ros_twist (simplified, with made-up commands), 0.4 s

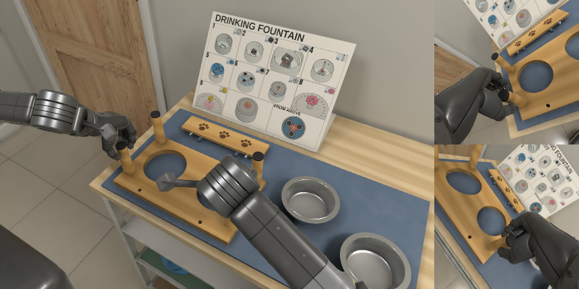R 406 -145 108, 1 -2 -100, 92 39 0, 21, tips 15 27 125, 21 64 126, 3 63 127, -13 55 122, -28 57 110. L 411 154 108, 0 -1 -100, -100 -7 0, 28, tips 15 -27 123, 21 -71 124, 4 -71 125, -12 -72 122, -28 -74 109. Base. Camera 64 -334 681, 59 37 -71, 51 -86 -2

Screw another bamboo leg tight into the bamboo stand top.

right_twist: {linear: {x: 0.000, y: -0.002, z: -0.001}, angular: {x: 0.03, y: 0.03, z: 1.61}}
right_gripper: {position: 0.036}
right_thumb: {thumb_x: 0.000, thumb_y: -0.014, thumb_z: 0.000}
right_index: {index_x: -0.001, index_y: 0.022, index_z: -0.001}
right_middle: {middle_x: -0.001, middle_y: 0.025, middle_z: -0.003}
right_ring: {ring_x: 0.000, ring_y: 0.030, ring_z: 0.000}
right_little: {little_x: 0.001, little_y: 0.025, little_z: 0.000}
left_twist: {linear: {x: -0.001, y: -0.001, z: 0.000}, angular: {x: 0.00, y: 0.00, z: 0.00}}
left_gripper: {position: 0.034}
left_thumb: {thumb_x: -0.001, thumb_y: 0.018, thumb_z: 0.004}
left_index: {index_x: 0.000, index_y: -0.003, index_z: 0.003}
left_middle: {middle_x: -0.001, middle_y: 0.001, middle_z: 0.003}
left_ring: {ring_x: 0.000, ring_y: 0.002, ring_z: 0.000}
left_little: {little_x: 0.000, little_y: 0.001, little_z: 0.000}
cmd_vel: {linear: {x: 0.000, y: 0.000}, angular: {z: 0.000}}
